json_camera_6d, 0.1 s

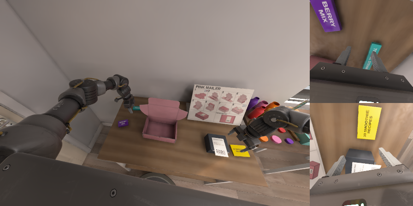R 514 246 653, -2 65 76, 24 74 -63, 99. L -192 48 877, 12 66 74, 8 -75 66, 59. Base. Camera 771, 0 -64 -76
{"right": {"position": [0.514, 0.246, 0.653], "rotation": [0.971, -0.171, 0.167, 0.239, 0.741, -0.628], "gripper": 0.099}, "left": {"position": [-0.192, 0.048, 0.877], "rotation": [-0.990, 0.021, 0.140, 0.077, -0.751, 0.656], "gripper": 0.059}, "base": [0.000, 0.000, 0.000]}

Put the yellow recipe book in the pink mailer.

{"right": {"position": [0.574, 0.276, 0.664], "rotation": [0.997, 0.022, 0.069, 0.027, 0.762, -0.647], "gripper": 0.099}, "left": {"position": [-0.192, 0.048, 0.880], "rotation": [-0.991, 0.034, 0.133, 0.061, -0.756, 0.651], "gripper": 0.059}, "base": [0.000, 0.000, 0.000]}
